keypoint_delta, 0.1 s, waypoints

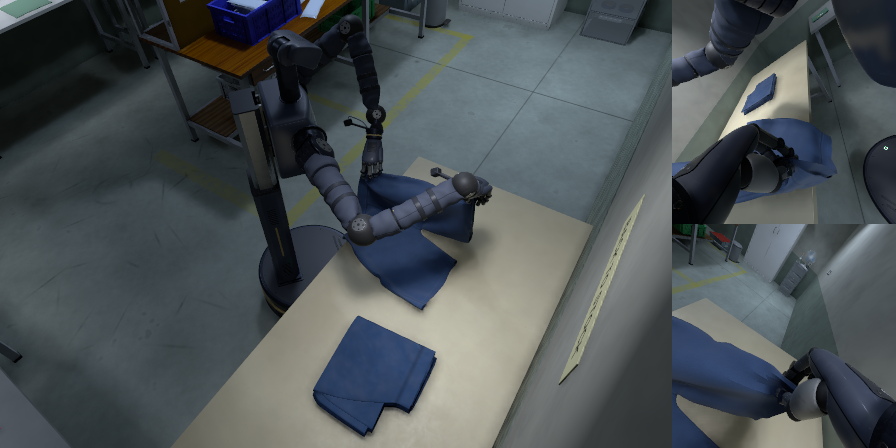R 362 1088 969, 5 100 7, 63 -9 77, 0, tips 16 46 121, 18 60 126, 4 57 125, -12 52 122, -28 55 109. L 43 1183 1210, -2 100 -9, 18 9 98, 0, tips 20 -46 122, 31 -56 126, 4 -50 124, -13 -47 122, -27 -49 109. Base. Camera 2147, -5 77 64, 100 7 0

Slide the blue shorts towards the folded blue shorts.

R500500501t502520490i501480492m501493497r500501500l500500500 L500499499499500501499500501t499476487i489519491m500506496r500499500l500500500 B500500500
